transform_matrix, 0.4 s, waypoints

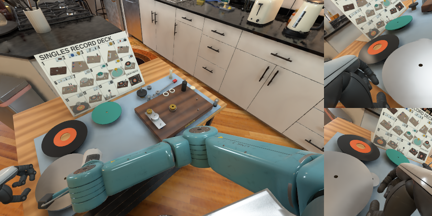R 365 148 58, 2 24 -97, 100 -8 0, 10, tips 18 29 106, 18 65 108, 6 43 74. L 384 342 47, -3 -25 -97, -99 11 0, 10, tips 17 -29 107, 18 -65 108, 6 -43 74. Base. Head -18 49. Camera 142 -24 561, 63 -20 -75, -30 -95 0
right matrix: 0.076 0.997 0.016 0.365 0.967 -0.078 0.242 0.148 0.243 -0.003 -0.970 0.058; gripper: 0.010; thumb: 0.018 0.029 0.106; index: 0.018 0.065 0.108; middle: 0.006 0.043 0.074
left matrix: -0.108 -0.994 -0.030 0.384 -0.962 0.112 -0.249 0.342 0.251 0.002 -0.968 0.047; gripper: 0.010; thumb: 0.017 -0.029 0.107; index: 0.018 -0.065 0.108; middle: 0.006 -0.043 0.074
base: 0.000 0.000 0.000
head: -0.310 0.848

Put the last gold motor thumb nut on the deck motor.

right matrix: 0.099 0.995 0.027 0.365 0.962 -0.103 0.252 0.148 0.253 0.001 -0.967 0.047; index: 0.017 0.065 0.108
left thumb: 0.018 -0.029 0.107; middle: 0.006 -0.043 0.073
